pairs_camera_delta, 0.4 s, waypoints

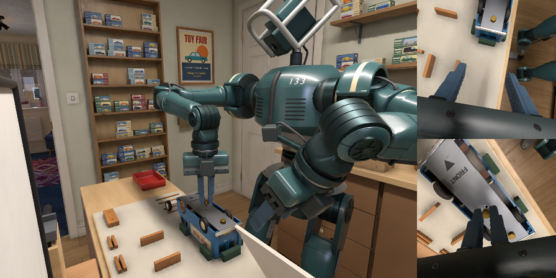R -6 154 607, 2 98 20, 99 -4 11, 11. L 112 138 417, -30 71 64, 84 -12 53, 60. Base. Camera 390, -2 -98 -21

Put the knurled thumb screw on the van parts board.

R: position x=-18 y=-14 z=+3 rotation rx=+0.3 ry=+11.4 rz=+1.9 grip=-11 | L: position x=+0 y=+0 z=+0 | base forward=+0 left=+0 turn_left=+0.0
